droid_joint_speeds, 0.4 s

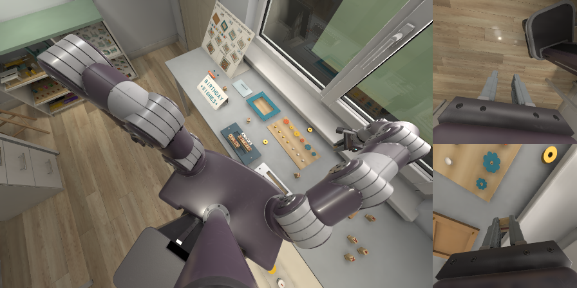R joints 24 67 9 55 0 47 52, 551 -408 75, 1 -1 -100, 97 24 1, 21. L joints 90 11 44 114 -2 12 61, 62 453 127, -1 -1 -100, -51 -86 1, 32. Torso joints 715. Base. Camera -10 27 815, 31 18 -93, 50 -87 0

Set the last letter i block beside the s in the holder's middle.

[-0.37, -0.86, 0.49, 1.03, -0.01, -0.66, -0.89, 1.00, 0.00, 0.00, 0.00, 0.00, 0.00, 0.00, 0.01, 0.66, 0.000, 0.000, 0.000, 0.000]
